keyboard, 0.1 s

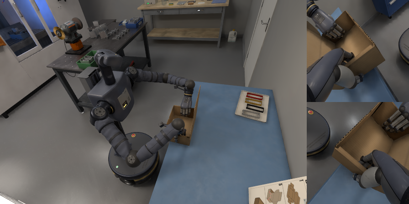R 40 935 618, -9 95 -31, 22 32 92, 5, tips 17 42 122, 22 63 125, 4 62 125, -13 58 121, -28 60 110. L 123 936 868, 0 100 -1, 39 1 92, 20, tips 16 -37 122, 21 -71 125, 4 -71 125, -12 -70 121, -28 -69 109. Base. Camera 1783, -8 67 73, 99 12 0

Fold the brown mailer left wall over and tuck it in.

R> x5 L> f2 i1 x15 thumb 0 -2 0
